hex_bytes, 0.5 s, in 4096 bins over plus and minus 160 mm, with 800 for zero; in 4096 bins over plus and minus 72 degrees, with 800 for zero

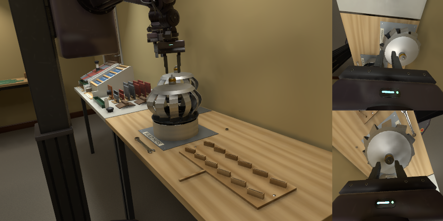R 18 138 1046, 0 100 0, -100 0 2, 40. L -45 95 1395, 0 100 -1, 89 0 46, 22. Base. Camera 1183, -2 29 96, 100 8 0

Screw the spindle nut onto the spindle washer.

8256267EA8007F83F4C33800800800800800800CDD800800800
